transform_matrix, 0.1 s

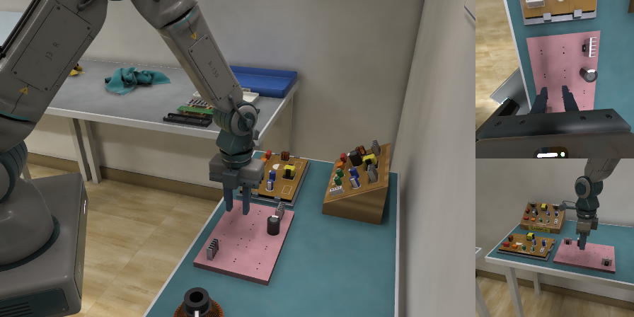R 502 51 79, 1 0 -100, 81 -59 1, 29. Camera 307 -649 616, 24 84 -49, 96 -28 -2
matrix: 0.590 0.808 0.008 0.502 0.808 -0.590 0.000 0.051 0.005 0.006 -1.000 0.079; gripper: 0.029

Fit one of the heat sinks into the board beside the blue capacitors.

matrix: 0.590 0.808 0.000 0.453 0.808 -0.590 -0.001 0.010 -0.001 0.000 -1.000 0.076
